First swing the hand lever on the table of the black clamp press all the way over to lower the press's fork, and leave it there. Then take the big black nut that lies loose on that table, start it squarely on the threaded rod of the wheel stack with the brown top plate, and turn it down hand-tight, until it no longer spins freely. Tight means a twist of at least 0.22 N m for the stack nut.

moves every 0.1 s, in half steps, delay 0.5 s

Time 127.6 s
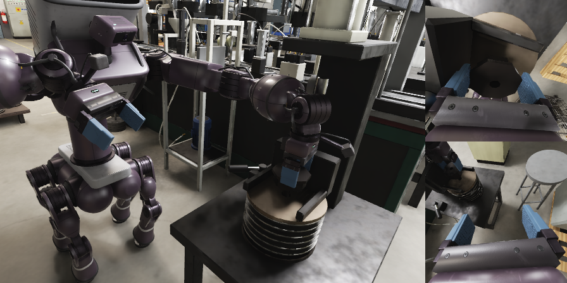C525 R459556370577557472466500406093e342537355 L558593394500600500438500422090e523552472

hold
hold
hold
L496498495500546500500
L492498494500592500500
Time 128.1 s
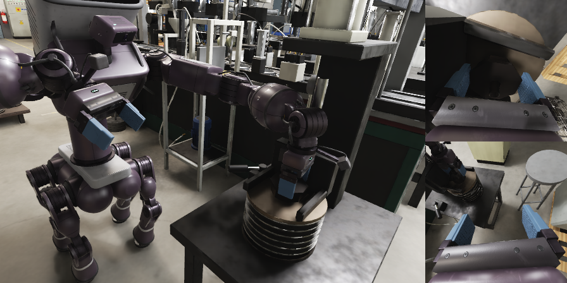C525 R459556370577557472466499406093e342537355 L558600394499600501438500422090e522556472

L489496492500616500500
L487496495502616501500
L486496497502616501500
L487496500502616501500
L486496501501618503500
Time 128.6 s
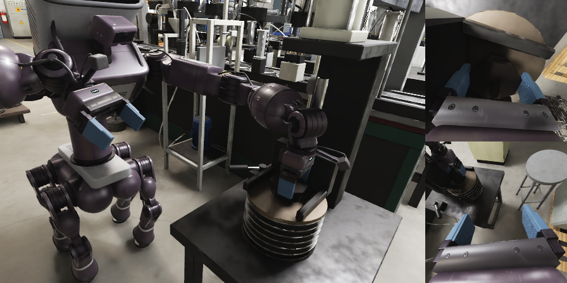C525 R459556370577557472466500406093e342537355 L558600393500600500430500429090e522556472

L486496504501618503500
L487496507503616504500
L491496509504616502500
L492496511504616502500
L493496512504618502500
